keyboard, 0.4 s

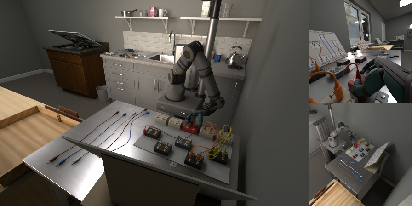R 205 485 625, -28 55 -79, -96 -19 21, 9, tips 16 25 90, 14 56 92, 5 37 61. Base. Camera 621, 1 49 87, 100 -1 0

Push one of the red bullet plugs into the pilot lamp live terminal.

> d10 r23 w26 z11 thumb -1 -2 0 middle 0 0 1
